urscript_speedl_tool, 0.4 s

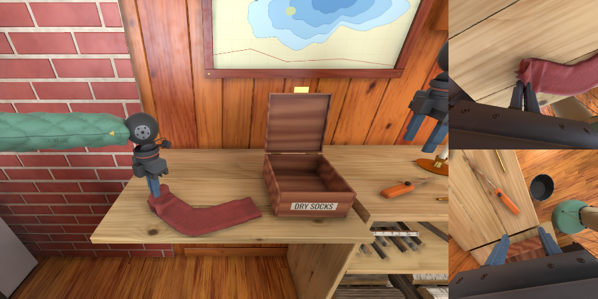R 508 222 440, 0 100 0, -15 0 -99, 59. L -218 408 454, 4 99 -12, 80 -10 -60, 5. Head -2 29. Camera 435, 0 49 87, 100 0 0

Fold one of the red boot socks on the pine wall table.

speedl(in_tool([0.001, 0.000, 0.000, 0.00, 0.00, 0.00]), a=5) # right
rq_move(118) # right
speedl(in_tool([0.023, 0.125, -0.117, 0.05, -0.07, -0.43]), a=5) # left
rq_move(255) # left
set_head([0.00, 0.00])
